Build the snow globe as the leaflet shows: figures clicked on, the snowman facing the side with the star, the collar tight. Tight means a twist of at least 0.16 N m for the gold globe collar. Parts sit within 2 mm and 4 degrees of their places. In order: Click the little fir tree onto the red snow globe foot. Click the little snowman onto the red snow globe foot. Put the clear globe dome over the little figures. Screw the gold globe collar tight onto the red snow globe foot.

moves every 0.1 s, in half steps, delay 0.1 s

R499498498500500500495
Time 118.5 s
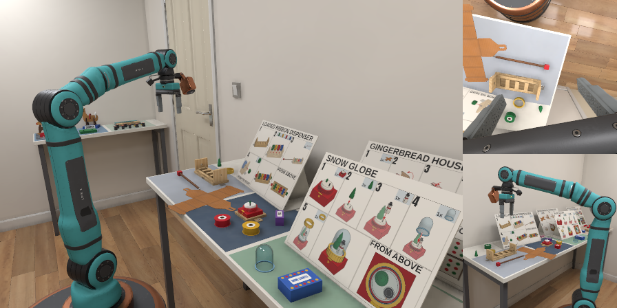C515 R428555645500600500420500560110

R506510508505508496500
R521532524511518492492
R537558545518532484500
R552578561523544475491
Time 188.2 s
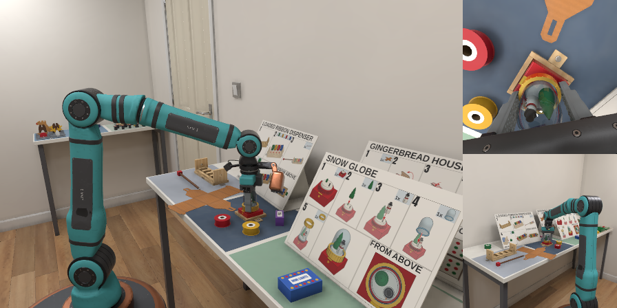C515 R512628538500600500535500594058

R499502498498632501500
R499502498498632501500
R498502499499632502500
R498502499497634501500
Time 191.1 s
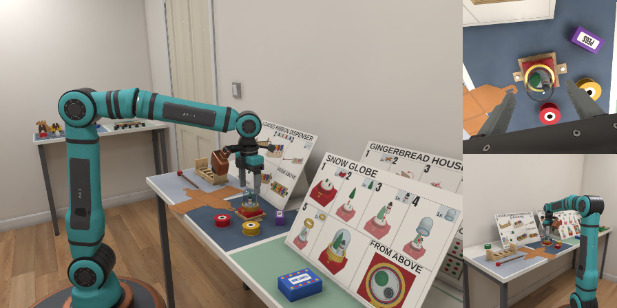C515 R512609538499600500552500415077

R446418500500500500507
R440440499
R449462500
R468482499
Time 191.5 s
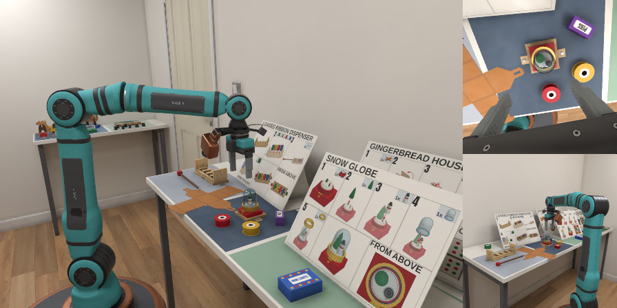C515 R503595538500600500552500415090

hold
hold
R498498499
hold
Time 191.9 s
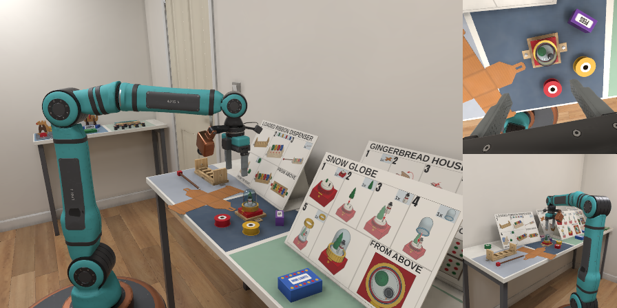C515 R501594538499600500552500415090

hold
hold
hold
hold
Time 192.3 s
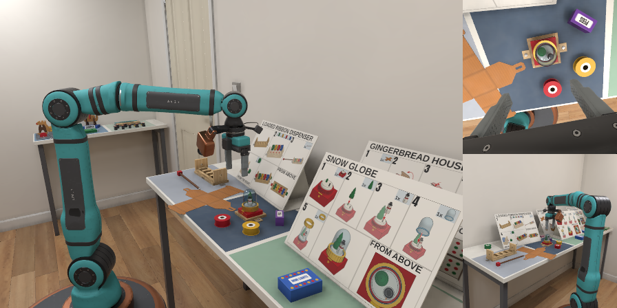C515 R501594538499600500552500415090

hold
hold
hold
hold
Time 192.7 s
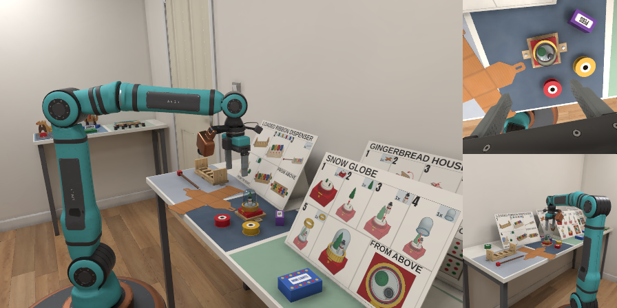C515 R501594538499600500552500415090

done
